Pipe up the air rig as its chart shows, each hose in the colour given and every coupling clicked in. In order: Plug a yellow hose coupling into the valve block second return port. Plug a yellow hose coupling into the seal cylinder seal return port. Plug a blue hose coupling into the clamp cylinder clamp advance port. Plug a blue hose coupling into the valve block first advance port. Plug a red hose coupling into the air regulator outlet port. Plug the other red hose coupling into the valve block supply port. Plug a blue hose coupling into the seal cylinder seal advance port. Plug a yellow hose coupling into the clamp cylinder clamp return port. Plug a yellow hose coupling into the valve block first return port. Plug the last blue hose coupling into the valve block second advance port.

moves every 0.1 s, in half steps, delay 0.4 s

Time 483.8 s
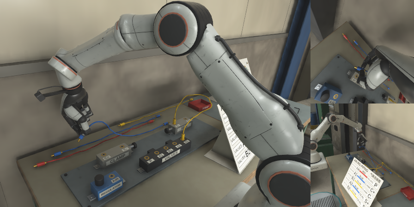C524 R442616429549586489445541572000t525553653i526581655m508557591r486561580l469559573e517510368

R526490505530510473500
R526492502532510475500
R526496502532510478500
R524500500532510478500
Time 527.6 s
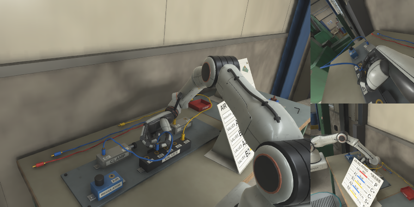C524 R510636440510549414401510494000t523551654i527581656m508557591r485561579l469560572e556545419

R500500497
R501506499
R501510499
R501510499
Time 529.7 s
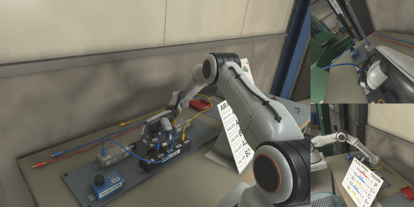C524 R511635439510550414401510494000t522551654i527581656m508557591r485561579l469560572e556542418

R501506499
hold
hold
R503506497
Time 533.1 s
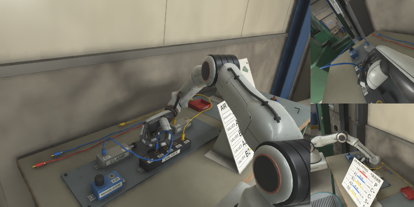C524 R510635440510550414401510494000t523552653i527581656m508557591r485561579l469560572e556544418

R501510499
R501510499
hold
hold
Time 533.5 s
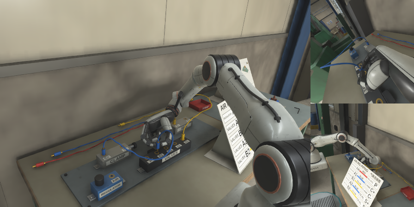C524 R511635440510549414401510494000t523551654i527581656m508557591r485561579l469560572e556544419

R500496497
R501488496
R498486490
R497490486
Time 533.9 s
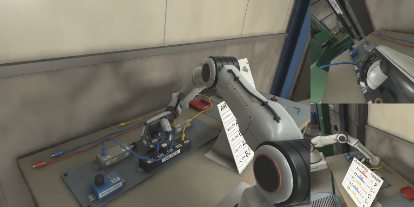C524 R511637440510549414401510494000t523551654i527581656m508557591r485561579l469560572e556545419

hold
R500500497
R501506499
R501510499
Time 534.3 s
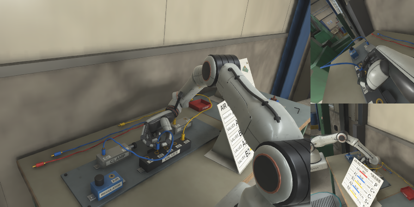C524 R511635440510549414401510494000t523551654i527581656m508557591r485561579l469560572e556543418

R500510497
R500508497
R500506497
hold
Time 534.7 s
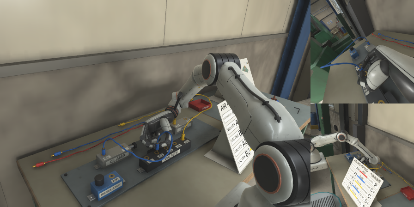C524 R511636439511549414401510494000t523551654i527581656m508557591r485561579l469560572e556543418

hold
hold
hold
hold
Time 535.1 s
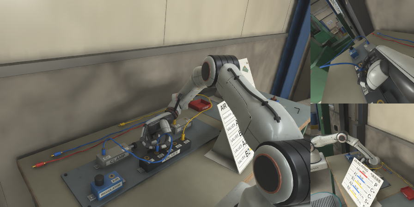C524 R510637439510549414401510494000t523551654i527581656m508557591r485561579l469560572e555544419

R501508496
R501514496
hold
hold
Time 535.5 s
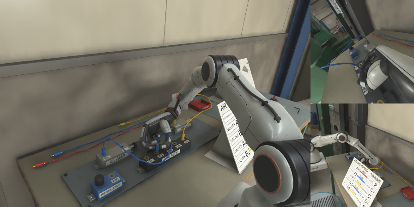C524 R510638439510549414401510494000t523551654i527581656m508557591r485561579l469560572e555544419

R503506497
hold
hold
hold
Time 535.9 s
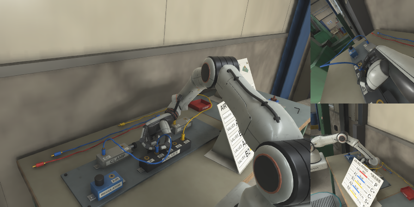C524 R510639439510549414401510494000t523551654i527581656m508557591r485561579l469560572e555545419

hold
R501502496t502516492i502485491
R501498496t501506497i501495497
Rt500499500i500501500
R501496496500500503500t500498500
R502494491499500513500t500497500i499502500r501500500l499500500
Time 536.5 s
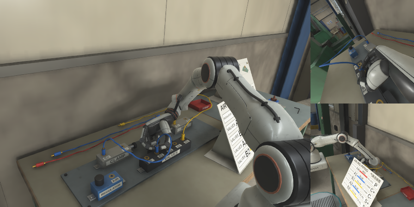C524 R510639439510549414401510494000t524551654i527581656m508557591r485561579l469560572e555546419

R504494490498500520500t500497500i499503500
R502496491499500516500t501496500i500504500
R501498496500500506500t500497500
Rt500499500i499502500m501502506r499497504l502498505
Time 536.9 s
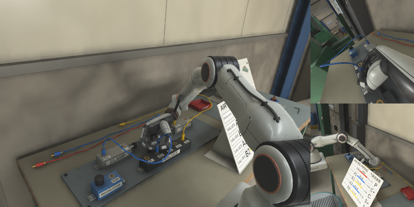C524 R510638439509550414401508494000t523549654i527582656m508557591r485561579l469560572e555545419

Rt500500501m501501508r500495506l502497507
Rt501504501i499498501m501505513r500497514l502497512
Rt501506501i500496501l501498508
Ri500496500
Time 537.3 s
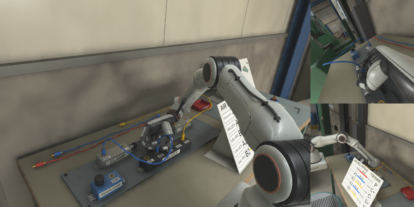C524 R510638437505550414400500494005t524545654i527586656m508557592r486560580l468559573e557545419

Rt500499500i500495500
Rt500502498i500496498
Rt501511494i502488494m500500497r500500496l501501497
Rt503521490i504482489m500499495l501501496
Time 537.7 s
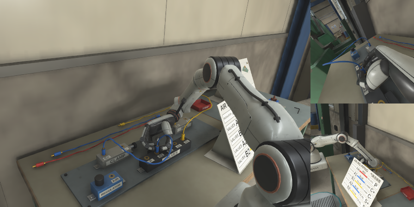C524 R511638437505550413400500494002t524550655i526584657m509562605r486557593l470555584e557545419

Rt503522489i504480488r500500496
Rt503523489i503480488m500500495r500500496l501501496
R499502499500500503500t503522489m500500495r500500496
R497510497500500506500r499500496l500501497
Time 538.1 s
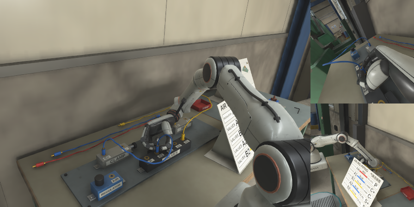C524 R511638437505550413400500494000t524551654i527581656m509562602r486557591l470556582e557545419

R500514497500500506500m500500496r499501496l500501497
R503518494500500506500m500500496r500501496l500501497
R504518493505500510500
R504518493508498512500i504479488m500501496r500501497l500501497
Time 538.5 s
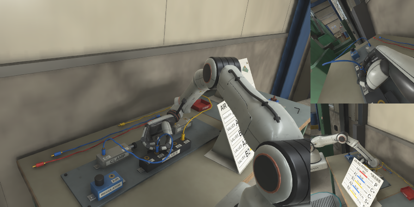C524 R510638438504550413400498494000t526552653i526581656m509561596r486557586l470557578e557546419

R504520496496498507500
R504520498483500501500m500502498r499502498
R501516499486500492500
R501514496495500485500
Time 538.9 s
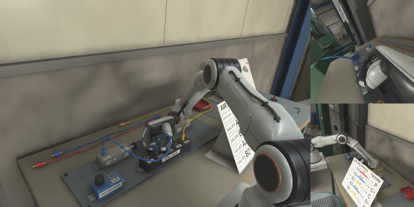C524 R510639437501552415400492494000t528552653i526581655m509561592r486558583l470558575e557547420

R500512494504498490500m500501499r500502499
R501512493508498500500
hold
hold
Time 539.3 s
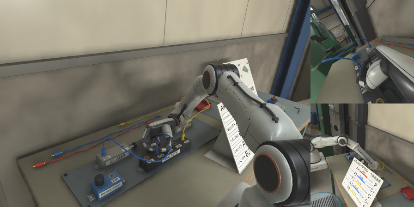C524 R510640437501546411400493495000t528552653i526580655m509564590r486560580l469559573e558552421

hold
hold
hold
R501506496500500497500
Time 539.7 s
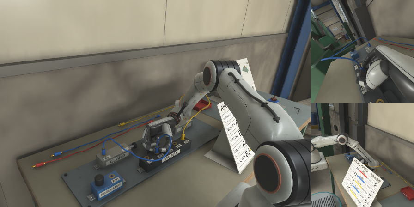C524 R510640437502550413400494495000t527552653i526580655m509564589r486561580l469559572e557549420

R501498496500500494500
R500494497500498494500
R501492499500498494500
R501492499
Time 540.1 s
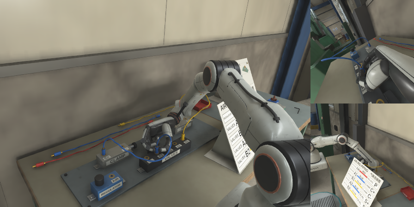C524 R510640437502550413400495495000t527552653i526580655m509564589r486561580l469559572e557549420

hold
hold
R499494499
hold
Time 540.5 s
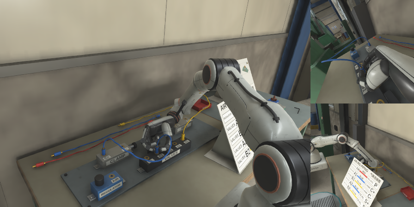C524 R510640437505550413400499494000t525552654i526581656m509564589r486561580l469559572e557547420

hold
hold
R499502499t503515493i503486492
R499508499t501503499i501496499
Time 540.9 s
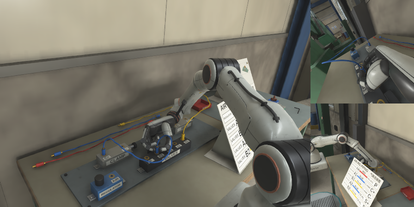C524 R510639437505549413400499494000t524552654i526581656m509564589r486561580l469559572e557547420

Rt500499500i500501500
Rt499499500
R503502497t498499500i499502500
R503498497t499498500i500502500
Rt499493501i499508500m500499504r500499502l500499502
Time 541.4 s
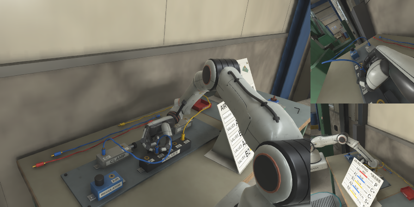C524 R510640438504549413400498494000t526551654i526581656m509564589r486561580l469559572e557548420

R501498499t499489500i498511499m500499508r500500505l500499505
R500494511t500493500i499508500m500499508r500499506l500498504
R500488527m500500509r500495506l501498507
R501482534m500499508r500496506l501499505
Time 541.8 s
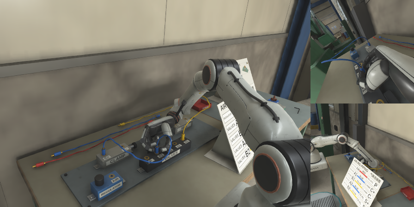C524 R510640438504550413400499494004t525549654i525584657m509564589r486561580l469559572e557547420

R501474534m499499507r500499506l500501504
R501462537r500501505l500500502
R501448537r500500503l500500502
R501430528r500500502
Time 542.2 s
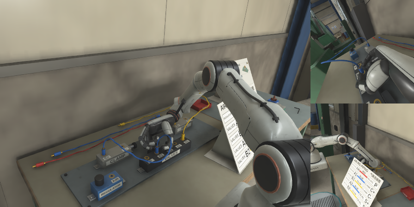C524 R510639441505550413400499494017t524540654i524594657m509563598r486559586l469557578e557549420

R502416515l501499501
R500406506l501499501
R500404500
R500416497
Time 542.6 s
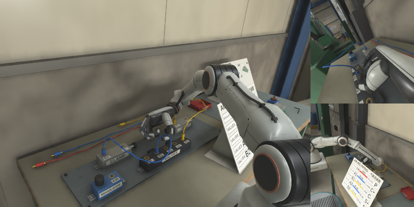C524 R510631449504550413400499494017t524540654i524594657m508562605r486557593l469557583e558552421

R500438497
R498470496
R498490496
hold
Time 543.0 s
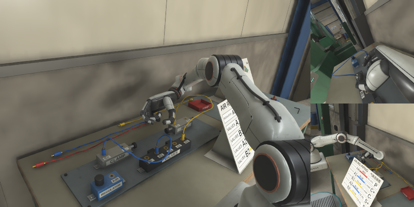C524 R511612452504550414400499494017t524540654i524594657m508562605r486557594l470556584e559542419

hold
hold
hold
hold
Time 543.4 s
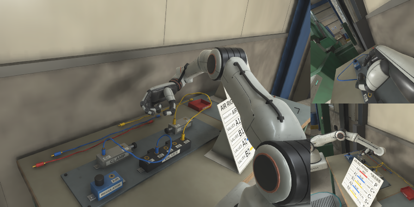C524 R510604451504550414400499494017t524540654i524594657m508562605r486557594l470556584e559538417

hold
hold
R477494492504502501500
R452488491510506501500
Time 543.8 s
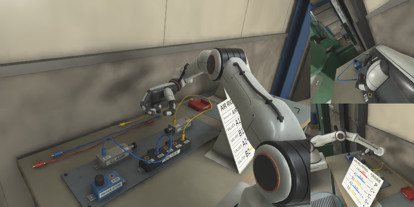C524 R510604451505550413400499494017t524540654i524594657m508562605r486557594l470556584e559538417

R423484489513510501500
R406484487517514502500
R398490487518518501500
R395494487517522499500
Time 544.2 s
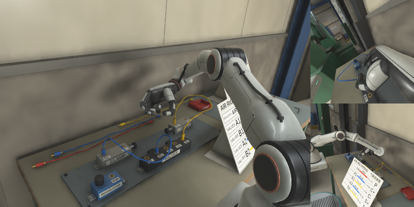C524 R509604451504551414400498495017t524540654i524594657m508562605r486557594l470556584e558538417

R395500487517526499500
R398504487517526499500
R399506486516528501500
R399510485516530501500
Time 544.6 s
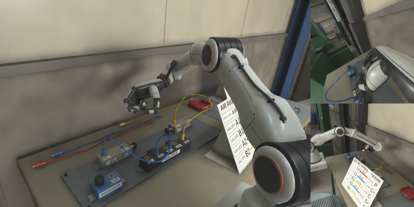C524 R487602449495560420400499505017t524540654i524594657m508562605r486557594l470556584e550527410

R399510485517530499500
R399512485515530498500
R400514484515532498500
R400518481515532498500
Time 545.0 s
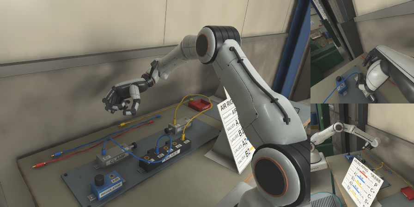C524 R466603447485566427402499519017t524540654i524594657m508562605r486557594l470556584e546521405

R400522481515532498500
R404530480517534497500
R406540475515534495500
R413550474514534494500
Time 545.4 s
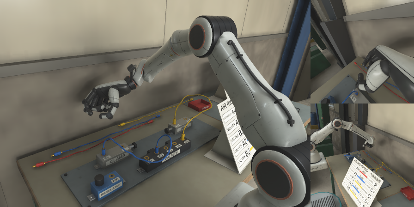C524 R441607444471574439409498541017t524540654i524594657m508562605r486557594l470556584e537514394

R425564475511532494500
R437576474510532493500
R455590478505528491500
R472592483502522491500
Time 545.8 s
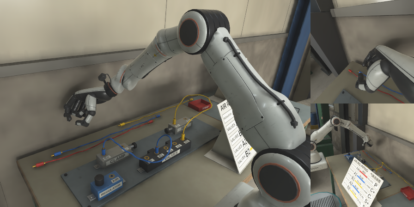C524 R419615441462580454420497560017t524540654i524594657m508562605r486557594l470556584e528513387

R487576491502514491500
R496552496503508494500
R501524501
hold
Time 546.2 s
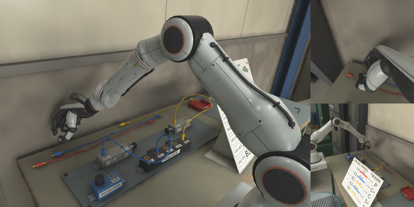C524 R407630437459584464432499573017t524540654i524594657m508562605r486557594l470556584e521517384

hold
hold
R501498499
hold
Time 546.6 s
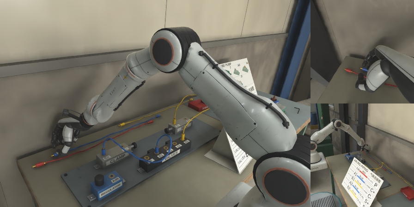C524 R406643436460586467437501578017t524540654i524594657m508562605r486557594l470556584e516523384

R493502490501502501500
R477510478
R462520465500504500500
R455524458501506501500
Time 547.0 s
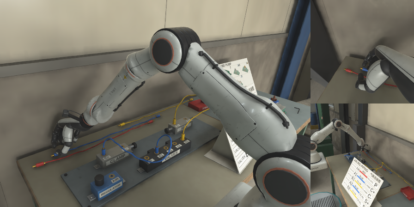C524 R405643436460586467437501578017t524540654i524594657m508562605r486557594l470556584e516523384

R460524460
R473524473501504501500
R488524483
R501522490
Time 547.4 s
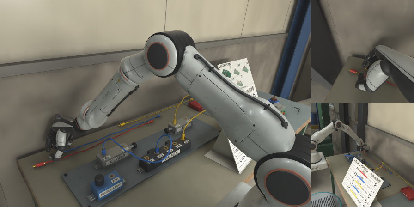C524 R398647429459586469440500580017t524540654i524594657m508562605r486557594l470556584e511526381

R511516488
R518510478
R520508472499500499500
R522506471
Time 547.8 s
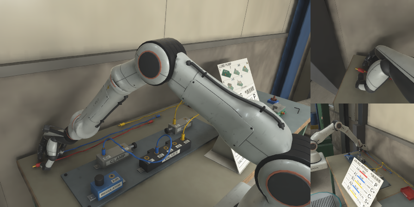C524 R394652425458586470441499581017t524540654i524594657m508562605r486557594l470556584e508529379

R515500484
R504500498
R497506509
R496510507
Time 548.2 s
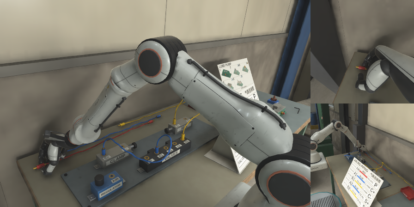C524 R397654421459586471441499581017t524540654i524594657m508562605r486557594l470556584e508528377

R500508503
R501508501
Rt499500501
Ri499502501
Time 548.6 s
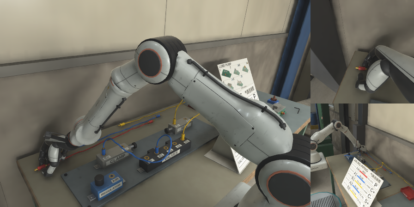C524 R397655421458586470441500581016t525540654i525592656m508562605r486557594l470556584e508528378

Rt498501501
R503506500t499505501i500496501
R504502501
R503502503
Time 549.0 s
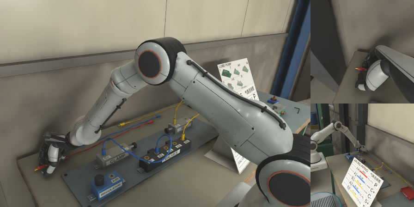C524 R396655421458586470441500581016t525539654i525592656m508562605r486557594l470556584e507529378

R503502503t499503500i500498500
R504506501t500506497i501493497m500500498r500500498l500500499
R504510501t500514493i502486493m501500495r500500496l501500496
R504510501t501516493i503483492r500500496
Rt500509497i502491497m500500495r500500496l501501496
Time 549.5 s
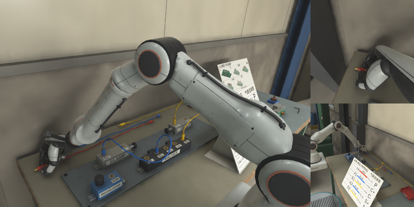C524 R396655422458586470441500581010t525544655i525589656m508562605r486557594l470556584e508529378

Rt499505500i501495500m500500496r500500496l501501496
Rt498500501i500500502m500500496r500500496
Rt497496502i498504502m500500496r500501496l500501497
Rt498501500i500499500m500500496r499501496l500501497
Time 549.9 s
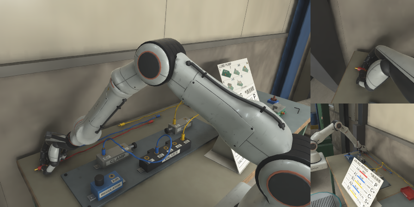C524 R397656422458586470441500581000t527551651i526581653m509562600r486557590l470556581e507529378

Rt499509496i501491496m500501497
Rt501517492i503484491r499502498
Rt501518492i503484491m500502498r500502498l500501498
Rt501520491i504482491m500501498r500502498
